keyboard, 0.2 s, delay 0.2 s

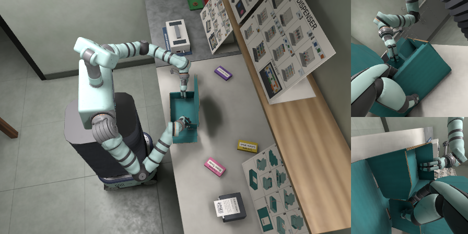R 12 1483 776, 57 82 3, -6 0 100, 0, tips 12 34 104, 18 44 105, 2 42 105. L -18 1499 994, 1 97 -23, -4 23 97, 5, tips 13 -32 102, 18 -49 104, 3 -50 103. Base. Camera 1526, -4 87 49, 100 4 0

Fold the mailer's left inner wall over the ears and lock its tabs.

L> a1 f3 w3 i5 x5 thumb 0 4 3 index 0 -3 2 middle 0 0 1
